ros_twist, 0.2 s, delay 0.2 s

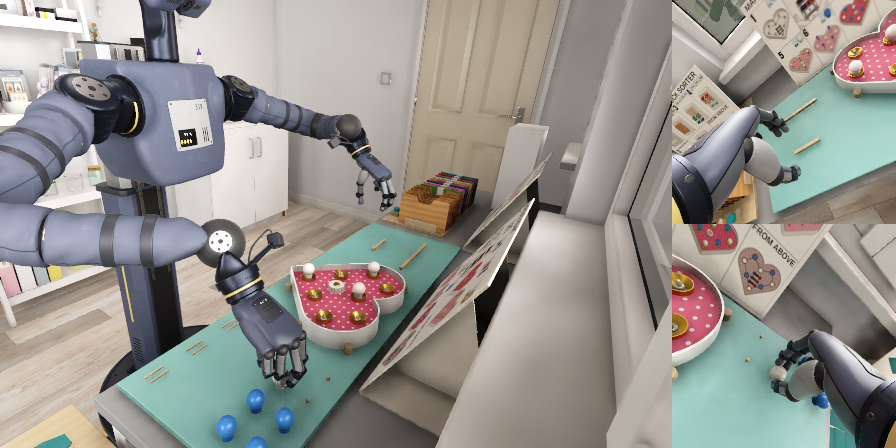R 569 -328 46, 0 0 -100, 99 -17 0, 20, tips 15 27 125, 24 62 126, 6 62 126, -10 40 66, -22 40 59. L 521 245 142, 0 0 -100, -99 16 0, 56, tips 15 -11 124, 24 -82 126, 6 -82 125, -10 -40 66, -22 -39 59. Base. Camera 804 -716 489, -35 85 -39, 92 40 6

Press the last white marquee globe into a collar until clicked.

right_twist: {linear: {x: -0.001, y: 0.000, z: 0.033}, angular: {x: 0.00, y: 0.00, z: 0.00}}
right_gripper: {position: 0.003}
right_thumb: {thumb_x: 0.002, thumb_y: 0.020, thumb_z: -0.007}
right_index: {index_x: -0.002, index_y: -0.005, index_z: -0.004}
right_middle: {middle_x: 0.000, middle_y: -0.011, middle_z: -0.004}
right_ring: {ring_x: 0.001, ring_y: -0.002, ring_z: -0.014}
right_little: {little_x: 0.005, little_y: -0.001, little_z: -0.015}
left_twist: {linear: {x: 0.000, y: 0.000, z: 0.000}, angular: {x: 0.00, y: 0.00, z: 0.00}}
left_gripper: {position: 0.056}
left_thumb: {thumb_x: 0.000, thumb_y: 0.000, thumb_z: 0.000}
left_index: {index_x: 0.000, index_y: 0.000, index_z: 0.000}
left_middle: {middle_x: 0.000, middle_y: 0.000, middle_z: 0.000}
left_ring: {ring_x: 0.000, ring_y: 0.000, ring_z: 0.000}
left_little: {little_x: 0.000, little_y: 0.000, little_z: 0.000}
cmd_vel: {linear: {x: 0.000, y: 0.000}, angular: {z: 0.00}}
